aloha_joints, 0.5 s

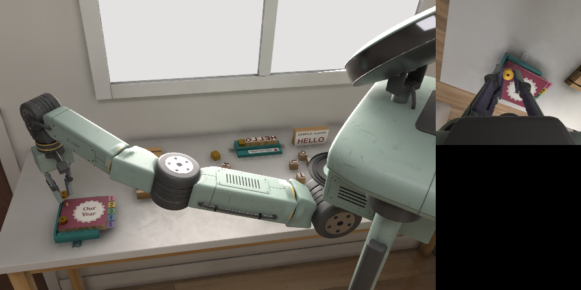R joints -43 104 90 40 81 101 -159, 855 263 85, 0 0 -100, -32 -95 0, 20. Torso joints 574. Base. Camera 81 703 815, 44 -68 -58, -83 -56 2
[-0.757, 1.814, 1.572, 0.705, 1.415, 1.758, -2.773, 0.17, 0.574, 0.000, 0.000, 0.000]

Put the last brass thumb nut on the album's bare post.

[-0.769, 1.812, 1.571, 0.726, 1.414, 1.753, -2.781, 0.00, 0.574, 0.000, 0.000, 0.000]
